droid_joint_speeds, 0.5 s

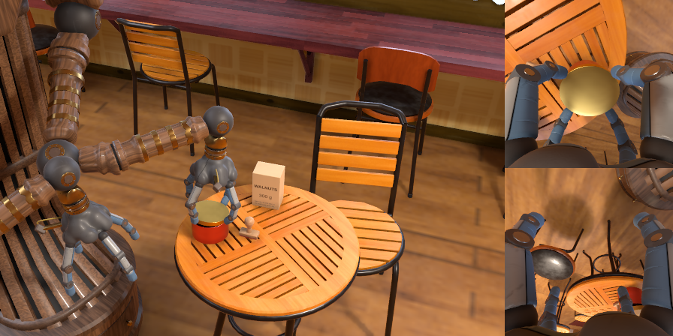R joints 55 55 -100 135 49 -100 -14, 495 -103 738, 18 10 -98, -1 99 10, 195, tips 0 -110 179, 109 0 179, 0 109 179, -109 0 179. L joints -56 63 95 118 -59 -106 30, 569 231 727, 0 -15 -99, 0 -99 15, 108, tips 0 65 178, 64 0 178, 0 -62 178, -63 0 178. Torso joints 194. Camera 1440 -724 1841, -48 64 -60, 79 61 1

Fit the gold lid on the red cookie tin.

[0.00, 0.00, 0.00, 0.00, 0.00, 0.00, 0.00, 0.00, 0.000, 0.000, 0.000, 0.000, 0.000, 0.000, 0.000, 0.000, 0.000, 0.000, 0.000, 0.000, -0.18, 0.01, 0.03, 0.00, -0.12, 0.26, 0.14, 0.52, 0.000, 0.000, 0.000, 0.000, 0.000, 0.000, 0.000, 0.000, 0.000, 0.000, 0.000, 0.000, 0.001]
